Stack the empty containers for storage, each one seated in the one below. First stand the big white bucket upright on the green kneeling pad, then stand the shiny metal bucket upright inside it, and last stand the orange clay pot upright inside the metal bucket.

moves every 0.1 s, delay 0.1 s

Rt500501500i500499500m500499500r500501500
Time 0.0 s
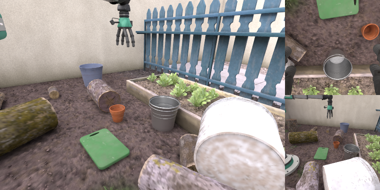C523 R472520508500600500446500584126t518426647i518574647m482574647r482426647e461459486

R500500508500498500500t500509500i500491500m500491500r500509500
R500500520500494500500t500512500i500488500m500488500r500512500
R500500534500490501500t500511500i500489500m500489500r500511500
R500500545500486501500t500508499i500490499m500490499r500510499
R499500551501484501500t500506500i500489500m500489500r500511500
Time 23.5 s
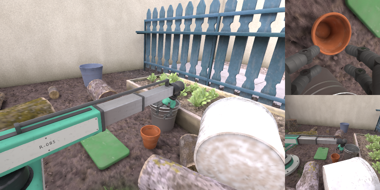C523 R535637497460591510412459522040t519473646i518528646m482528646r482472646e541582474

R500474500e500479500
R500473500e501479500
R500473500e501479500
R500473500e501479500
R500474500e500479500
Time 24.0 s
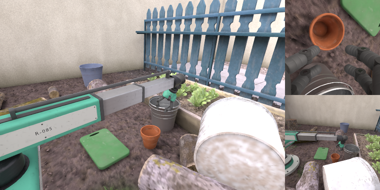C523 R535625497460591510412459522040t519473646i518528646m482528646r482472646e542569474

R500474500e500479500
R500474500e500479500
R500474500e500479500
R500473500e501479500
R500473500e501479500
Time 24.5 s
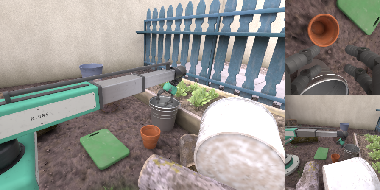C523 R535613497460591510412459522040t519473646i518528646m482528646r482472646e541557474

R500473500e501479500
R500474500e500479500
R500474500e500479500
R500473501e501479500
R500474500e500479500
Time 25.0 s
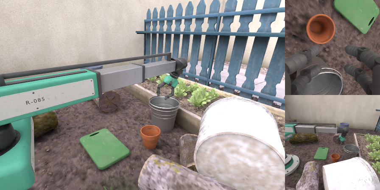C523 R535600497460591510412459522040t519473646i518528646m482528646r482472646e541544474

R500474500e500479499
R500473500e501479499
R500474500e501479500
R500475500e499479500
R500478500e498479500
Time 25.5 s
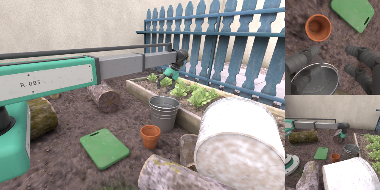C523 R535588497460591510411459522040t519473646i518528646m482528646r482472646e541532474

R500482500e497480500
R500486500e498486500
R500491500e500491500
R500495500e500495500
hold
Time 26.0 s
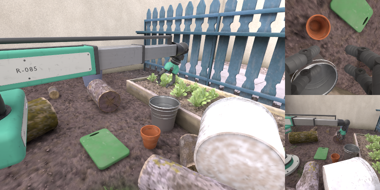C523 R536581497462592510411460522040t519473646i518528646m482528646r482472646e541524474

hold
hold
Rt499478500i500515501m500515501r500485501
Rt499476500r500484501
Rt500479500i500515500m500515500r500484501
Rt500480498i500511499m500512499r500484500
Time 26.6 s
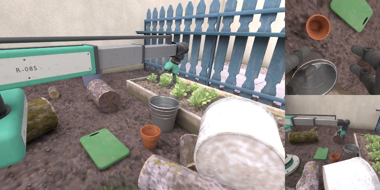C523 R536581497462592510411460522072t518453647i518540648m482540648r482460648e541524474

Rt500479496m500508499r500484499
Rt500481496r500484498
Rt500486497r500484497
Rt500490498r500484496
Rt500491498r500484495
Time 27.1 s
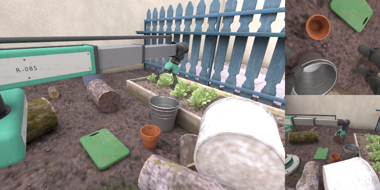C523 R536581497462592510411460522108t518425642i518549647m482549646r482435645e541524474

Rt500492497r500484494
Rt500492497r500487495
Rt500493497r500490496
R501500500500501500500t500494498r500493498
R505502499497504498500t500495497r500494498
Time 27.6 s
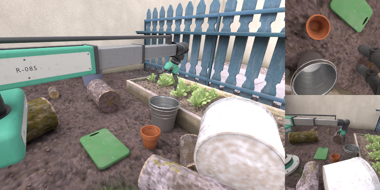C523 R536581497462592510411460522120t518412638i518549647m482549646r482416639e541524474

R510504498494507496500t500495497r500495498
R516505496491510496500t500495497r500494498
R522504494490513496500r500495498
R525504492490514495500t500497498r500495497
R524503491490515495500t500497498r500494496
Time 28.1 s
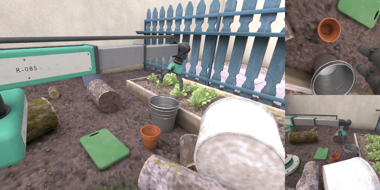C523 R546583495471596502415473546126t518406634i518549647m482549646r482408636e545524477

R524503492491515495500t500497498
R524502492491514495500
R524502491491514495500t500498498r500497498
R524502491491514494500t500498498r500497498
R524501491491515494500
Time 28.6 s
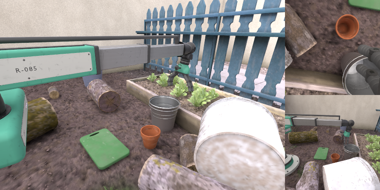C523 R560584490480598492430491571126t518402631i518549647m482549646r482401631e553524478

R524501491491515494500r500497498
R524500490492514494500
R523500490492514493500r500497498
R524499490492514493500
R524499491493515493500
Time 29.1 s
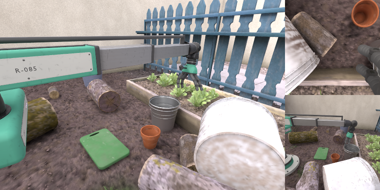C523 R573584485489598481453511587126t518401631i518549647m482549646r482397628e561524480

R524499490493515492500
R523498490493514492500
R523498490493514492500
R523497490493514492500
R523497490493514491500
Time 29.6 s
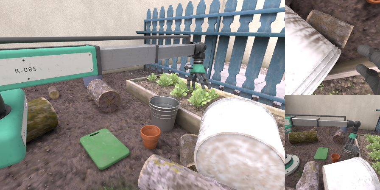C523 R587583479497596471482528594126t518401631i518549647m482549646r482397628e569524481

R523496490494514491500
R523496489494514491500
R523495489494514490500
R523495489494514490500
R523494489494514490500
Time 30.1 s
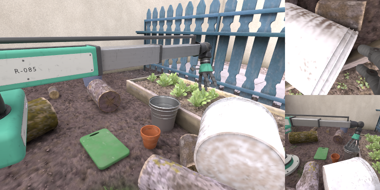C523 R600581474505592460514539591126t518401631i518549647m482549646r482397628e577524483

R522495490495513489500
R522494490495513489500
R522493489495513489500
R522493490495513489500
R519493491496511490500
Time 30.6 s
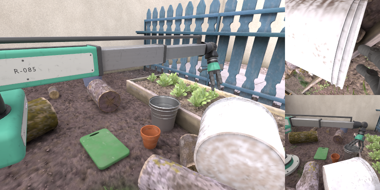C523 R612577468512586451542540581126t518401631i518549647m482549646r482397628e584524483

R517494492496509491500
R513495493497507493500
R508497495498505495500
R504499498
hold
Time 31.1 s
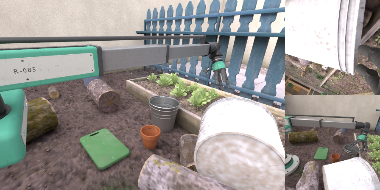C523 R620575465516582445559537572126t518401631i518549647m482549646r482397628e589524484

R500500500500500500500
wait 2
R500504500e500504500
R500511500e500511500
R500518500e500518500
R500524500e501521498
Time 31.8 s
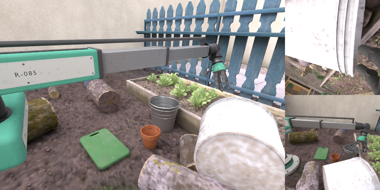C523 R620579465516582445559537572126t518401631i518549647m482549646r482397628e589529484

R500529500e501522496
R500528500e501522497
R500526500e500521499
R500525500e500521500
R500525500e500521500
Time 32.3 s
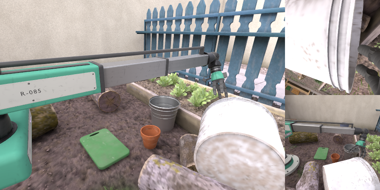C523 R620592465515583447559536573126t518401631i518549647m482549646r482397628e590541483

R500526500e500521500
R500525500e500521500
R500522500e500521502
R500516501e500519504
R500508501e500510503
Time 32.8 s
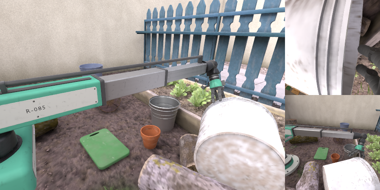C523 R620604465516582445559537572126t518401631i518549647m482549646r482397628e589553484

hold
R500499499
hold
hold
R506500492
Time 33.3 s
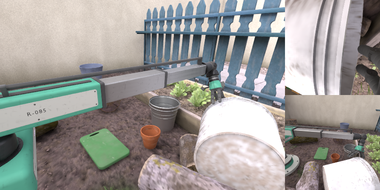C523 R620604465516582445559537572126t518401631i518549647m482549646r482397628e589554484

R512500484
R514500481500500499500
R512500484
R507500489
hold
